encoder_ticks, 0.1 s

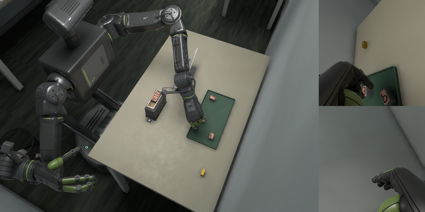R joints 33 49 47 114 -96 92 -116, 390 -414 367, 52 82 -24, 85 -49 17, 96, tips 15 -12 123, 21 106 124, 4 106 125, -13 107 122, -28 104 102. L joints 107 22 -117 88 78 -36 10, 595 29 59, 32 20 -93, -50 87 1, 30, tips 15 -16 124, 15 -78 126, 7 -44 74, -10 -40 66, -21 -39 59. Torso joints 278. Base. Camera 715 -511 1079, -26 45 -85, 89 46 -3
2424,2602,2583,3346,953,3096,729,96,15,-12,123,21,106,124,4,106,125,-13,107,122,-28,104,102,3266,2295,718,3044,2933,1639,2166,30,15,-16,124,15,-78,126,7,-44,74,-10,-40,66,-21,-39,59,278,0,0,2048

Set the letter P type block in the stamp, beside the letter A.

2424,2601,2583,3345,953,3096,729,96,15,-12,123,21,106,124,4,106,125,-13,107,122,-28,104,102,3260,2282,717,3031,2923,1636,2184,22,15,-21,124,15,-73,126,6,-44,74,-10,-40,66,-21,-39,59,278,0,0,2048
